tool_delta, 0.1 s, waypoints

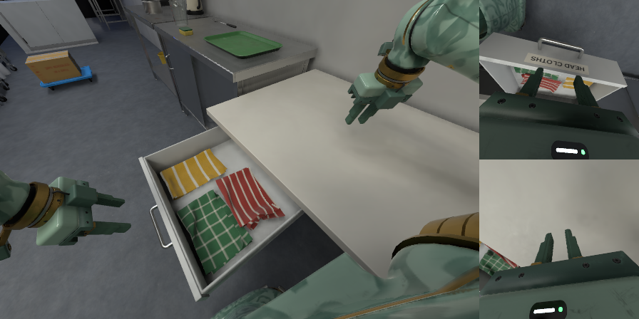R 318 261 364, 6 98 21, 100 -6 1, 24. L -274 361 138, 34 91 24, -57 0 82, 60. Base. Head -25 50. Camera 1196, 0 77 64, 100 0 0

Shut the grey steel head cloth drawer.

R501500501 L539506538500494499500 B500500500 E501500
